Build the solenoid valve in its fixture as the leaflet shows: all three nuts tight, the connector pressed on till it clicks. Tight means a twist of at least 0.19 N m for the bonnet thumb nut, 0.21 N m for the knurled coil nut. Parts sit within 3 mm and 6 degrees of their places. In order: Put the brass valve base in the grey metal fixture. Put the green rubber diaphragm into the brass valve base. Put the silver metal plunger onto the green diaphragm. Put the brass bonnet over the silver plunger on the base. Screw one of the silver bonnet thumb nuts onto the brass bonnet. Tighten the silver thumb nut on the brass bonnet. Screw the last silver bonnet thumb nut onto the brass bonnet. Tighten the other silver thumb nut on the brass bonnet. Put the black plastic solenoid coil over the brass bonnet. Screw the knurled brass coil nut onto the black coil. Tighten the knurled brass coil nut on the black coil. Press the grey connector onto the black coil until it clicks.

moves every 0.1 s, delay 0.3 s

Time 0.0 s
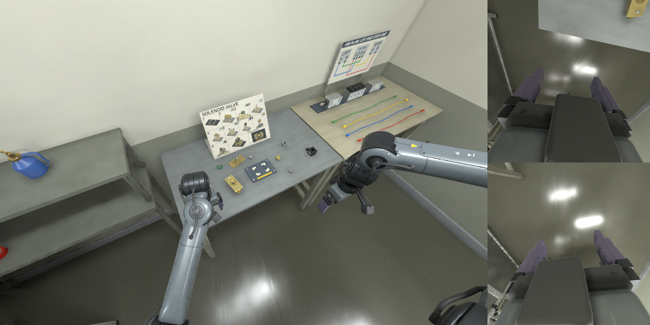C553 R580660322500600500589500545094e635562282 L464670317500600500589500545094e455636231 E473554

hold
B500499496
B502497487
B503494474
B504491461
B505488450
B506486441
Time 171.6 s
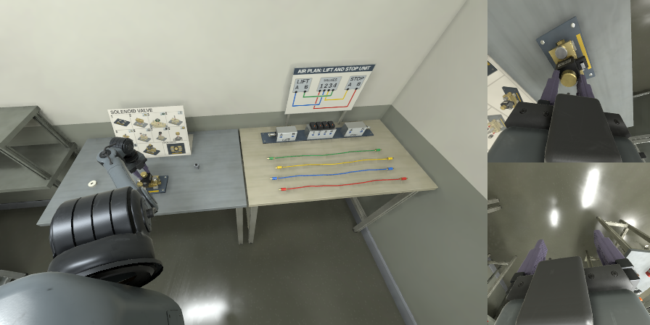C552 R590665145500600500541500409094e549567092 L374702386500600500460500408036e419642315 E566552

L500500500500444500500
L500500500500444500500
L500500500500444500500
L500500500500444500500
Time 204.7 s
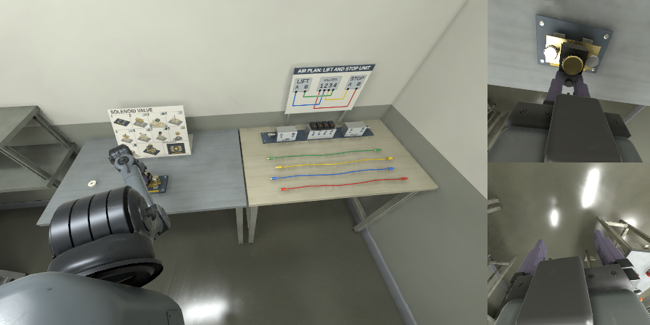C552 R590665145500600500541500409094e549567092 L375705377500600500600500510025e429651305 E566552

hold
L500504500
L500505500
L500506500
L500507500
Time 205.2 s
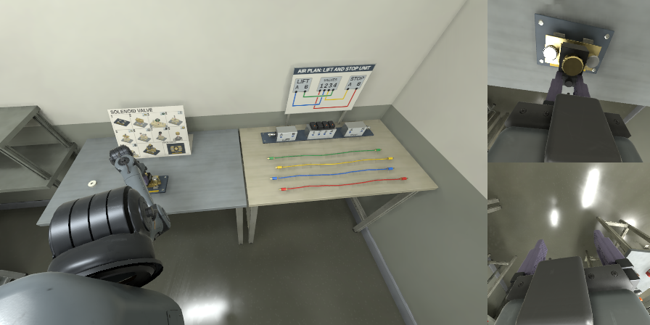C552 R590665145500600500541500409094e549567092 L375706377500600500600500510025e430651305 E566552

L500507500
L500508500
L500508500
L500507500
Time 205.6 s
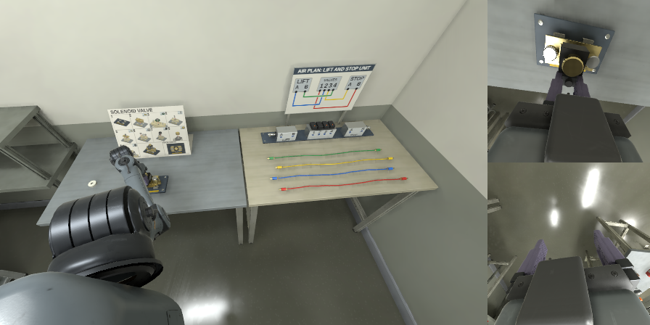C552 R590665145500600500541500409094e549567092 L375707377500600499600500510025e429651305 E566552

hold
hold
L500504500
L500501500
L500500500
L500498500
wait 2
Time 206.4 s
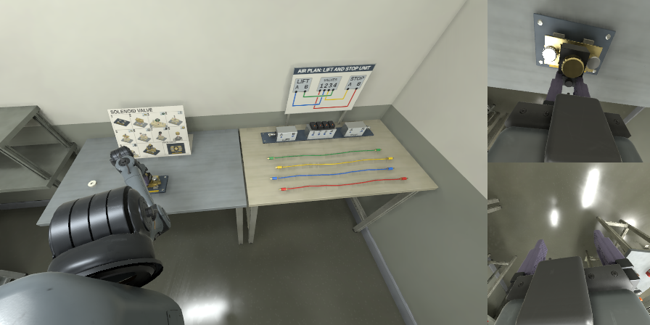C552 R590665145500600500541500409094e549567092 L375708377500600500600500510025e430651305 E566552

L500499500500500500510
L500500500
hold
hold
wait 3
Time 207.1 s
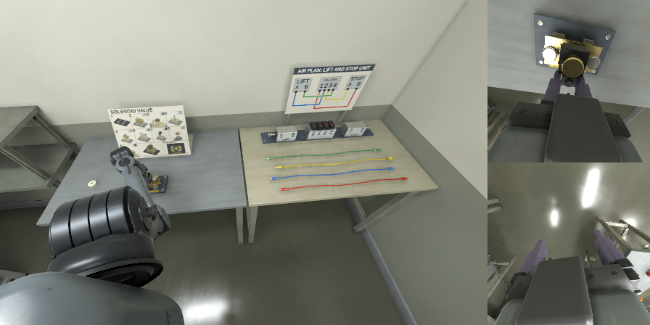C552 R590665145500600500541500409094e549567092 L375708377500600500600500510035e430651305 E566552

hold
L499482500502500502500
L499464500505500504535
L498458500510500507500
L499461499512500509500
L500469497509500507500
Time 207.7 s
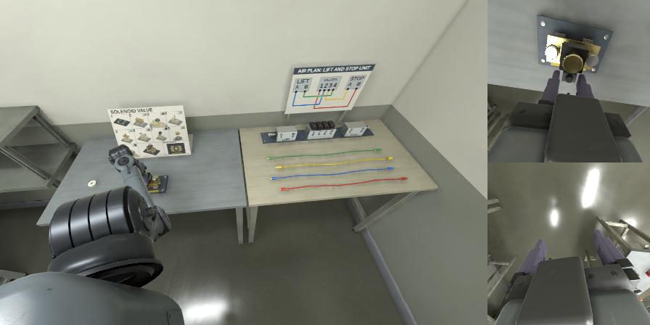C552 R590665145500600500541500409094e549567092 L375704377499600501599501510035e430651304 E566552

L500479497505500504500
L499489499
hold
hold
